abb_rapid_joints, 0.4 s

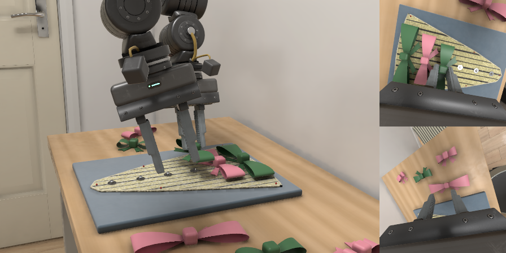R joints 110 29 -127 131 -70 -18 98, 456 -274 893, 27 -17 -95, -96 -1 -27, 40. L joints 81 7 -93 85 -65 -8 -94, 527 -42 832, 6 -33 -94, -98 -19 0, 21. Torso joints 704. Camera 369 -842 1114, 18 94 -29, 98 -18 1
T_ROB_R: MoveAbsJ [110.1,28.9,-127.0,131.1,-70.0,-17.7,98.2], vmax, fine, tool0;
T_ROB_R: g_MoveTo 39.8;
T_ROB_L: MoveAbsJ [80.7,6.9,-93.4,85.1,-65.0,-8.0,-93.9], vmax, fine, tool0;
T_ROB_L: g_MoveTo 20.7;
Set_torso [704.2];

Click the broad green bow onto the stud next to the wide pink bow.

T_ROB_R: MoveAbsJ [110.1,29.0,-127.1,131.2,-70.0,-17.8,98.1], vmax, fine, tool0;
T_ROB_L: MoveAbsJ [79.9,5.6,-93.8,83.9,-64.3,-9.0,-93.7], vmax, fine, tool0;
T_ROB_L: g_MoveTo 11.8;
